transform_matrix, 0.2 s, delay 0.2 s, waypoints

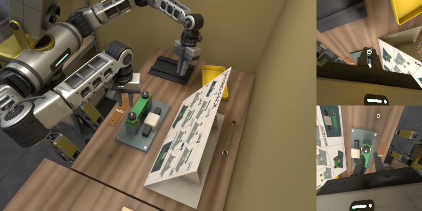R 406 -66 192, 0 0 -100, -94 -35 0, 26. L 520 226 128, -3 -31 -95, 85 -50 14, 12. Base. Camera 686 -518 823, -21 59 -78, 93 36 2
right matrix: 0.346 -0.938 0.004 0.406 -0.938 -0.346 0.004 -0.066 -0.003 -0.005 -1.000 0.192; gripper: 0.026
left matrix: 0.520 0.854 -0.029 0.520 0.807 -0.502 -0.312 0.226 -0.281 0.139 -0.950 0.128; gripper: 0.012
base: 0.000 0.000 0.000

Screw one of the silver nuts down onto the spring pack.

right matrix: 0.629 -0.778 0.001 0.397 -0.778 -0.629 0.001 -0.115 0.000 -0.001 -1.000 0.148
left matrix: 0.482 0.876 -0.020 0.459 0.860 -0.478 -0.181 0.150 -0.169 0.070 -0.983 0.154; gripper: 0.000
